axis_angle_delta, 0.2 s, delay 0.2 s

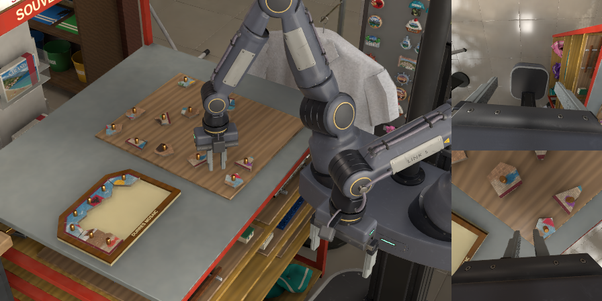R 223 -437 72, 0 -1 -100, -77 64 -1, 23. L 441 66 236, 0 0 -100, 0 -100 0, 110. Base. Camera 1308 476 1281, -60 -49 -63, -62 78 -1

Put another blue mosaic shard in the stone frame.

right position: -2.7 3.6 -1.2; rotation: 0.05 0.02 -1.00 6.8
left position: 0.0 0.0 0.0; rotation: -0.60 -0.80 0.01 0.1
base: 0.0 0.0 0.0
